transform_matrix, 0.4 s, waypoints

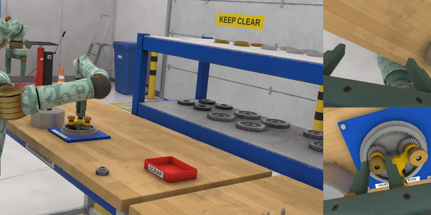R 537 -121 86, -1 0 -100, -25 -97 0, 29. L 511 338 198, 0 1 -100, 0 -100 -1, 110. Base. Camera -782 -1635 537, 76 62 -19, 64 -76 9
right matrix: 0.969 -0.247 -0.009 0.537 -0.247 -0.969 0.002 -0.121 -0.009 0.000 -1.000 0.086; gripper: 0.029
left matrix: 1.000 0.000 -0.004 0.511 0.000 -1.000 0.006 0.338 -0.004 -0.006 -1.000 0.198; gripper: 0.110
base: 0.000 0.000 0.000

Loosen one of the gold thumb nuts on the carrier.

right matrix: 0.756 0.655 -0.003 0.537 0.655 -0.756 0.004 -0.121 0.000 -0.005 -1.000 0.087; gripper: 0.000
left matrix: 1.000 0.000 -0.004 0.510 0.000 -1.000 0.005 0.338 -0.004 -0.005 -1.000 0.198
